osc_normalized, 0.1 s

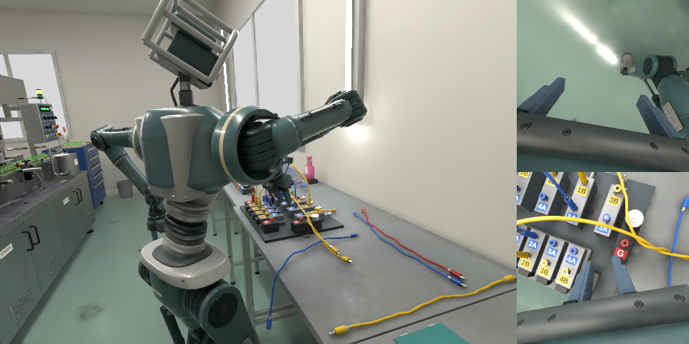R 381 -36 988, 47 3 -88, 6 -100 0, 28. L 89 404 791, 0 -2 -100, 0 -100 2, 110. Base. Camera -397 -667 1332, 70 68 -22, 69 -72 -6

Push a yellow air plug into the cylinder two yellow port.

[0.000, 0.000, 0.000, 0.000, 0.000, 0.000, 0.49, 0.000, 0.000, 0.000, 0.000, 0.000, 0.000, -1.00, 0.001, -0.011, -0.010]
